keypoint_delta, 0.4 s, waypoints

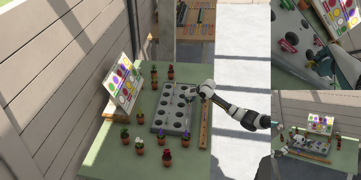R 271 1116 1275, 2 95 31, -95 -8 30, 0, tips 15 40 124, 24 53 125, 7 54 125, -10 43 56, -22 42 51. Base. Camera 1161, -6 61 79, 100 9 0

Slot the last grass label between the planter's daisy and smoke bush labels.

R500509500505501498496500501t503520491i497489495m499490495r499500500l501499501 B500500500
